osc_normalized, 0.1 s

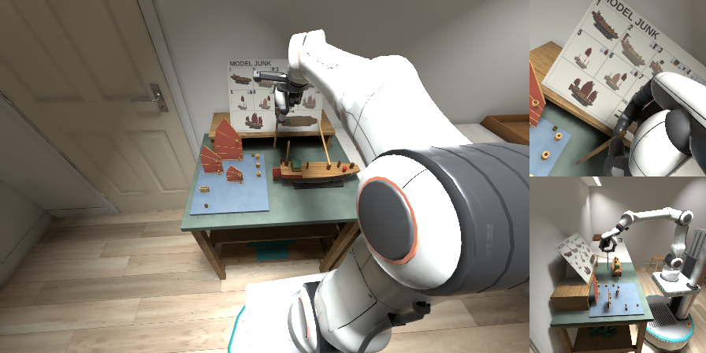R 648 4 277, 9 5 -99, 99 -8 9, 0, tips 25 53 154, 26 77 156, 9 64 89, -15 61 80, -31 59 74. Base. Head -8 47. Camera 20 145 648, 67 -10 -73, -14 -99 0

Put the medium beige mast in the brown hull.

[-0.043, -0.140, 0.031, -0.009, 0.003, 0.001, 1.00, 0.000, 0.000, 0.000, 0.000, 0.000, 0.000, 0.000, 0.000, 0.000, 0.000, 0.000, 0.000, 0.000, 0.000, 0.000, 0.000, 0.000, 0.000, 0.000, 0.000]
